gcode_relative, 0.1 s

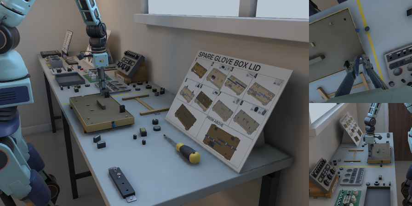R 407 106 56, 4 6 -100, 10 99 6, 13. Base. Camera 87 -1110 422, 41 85 -33, 90 -44 -1

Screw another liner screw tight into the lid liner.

G91 G1 X0.0 Y0.0 Z0.0 A0.0 B0.0 C0.0 S7.6
